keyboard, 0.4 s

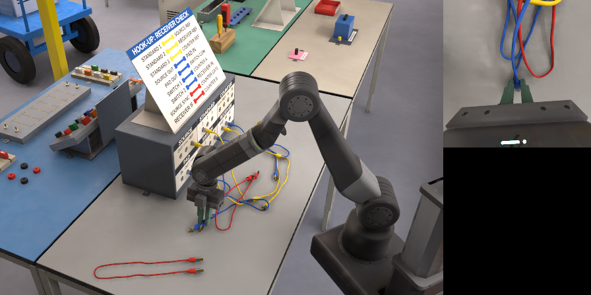R -54 1111 1093, -7 99 -15, 90 -1 -43, 13. Camera 1136, 0 60 80, 100 0 0

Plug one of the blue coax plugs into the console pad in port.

> r19 w1 e1 j1 x13
